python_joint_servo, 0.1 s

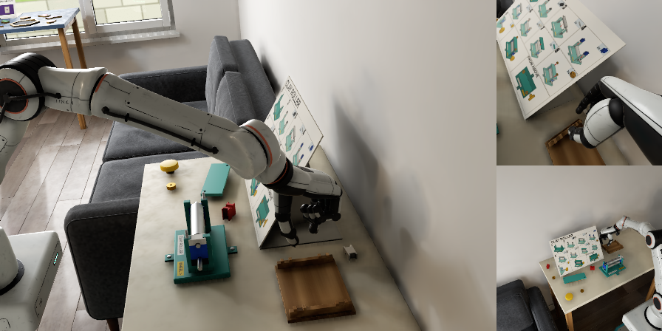R joints 17 34 77 26 57 -88, 770 -83 83, 3 4 -100, 83 55 5, 21, tips 21 35 176, 22 92 178, 9 62 104, -14 57 93, -30 55 84. Torso joints 394. Base. Camera 596 -1030 730, 6 89 -45, 99 -11 -8
arm.servo_j([0.297, 0.601, 1.350, 0.460, 0.998, -1.538])
arm.gripper.move(0.021)
arm.move_thumb(0.021, 0.035, 0.176)
arm.move_index(0.022, 0.092, 0.178)
arm.move_middle(0.009, 0.062, 0.104)
arm.move_ring(-0.014, 0.057, 0.093)
arm.move_little(-0.030, 0.055, 0.084)
torso.move(0.394)
base.move(0.000, 0.000, 0.000)

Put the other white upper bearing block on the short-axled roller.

arm.servo_j([0.250, 0.637, 1.328, 0.458, 0.819, -1.296])
arm.gripper.move(0.018)
arm.move_thumb(0.021, 0.038, 0.176)
arm.move_index(0.021, 0.092, 0.178)
arm.move_middle(0.009, 0.062, 0.106)
arm.move_ring(-0.015, 0.057, 0.094)
